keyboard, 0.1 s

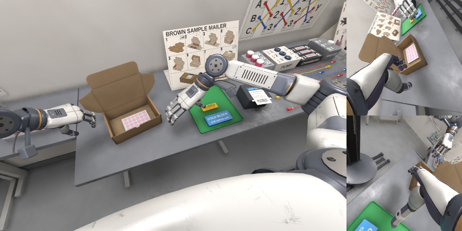R 61 495 348, 0 100 0, -86 0 -50, 96, tips 15 -33 110, 21 126 110, 4 127 111, -13 127 108, -30 122 87. L -328 466 271, -6 98 17, -78 6 -63, 45, tips 15 -17 125, 24 -77 125, 6 -77 125, -10 -40 66, -22 -39 60. Base. Head -19 55. Camera 613, 0 82 58, 100 0 0

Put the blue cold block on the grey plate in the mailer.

R> d22 f3 w4 e1 thumb 0 -1 -1 index 0 1 -1 middle 0 1 0 ring 0 0 -1
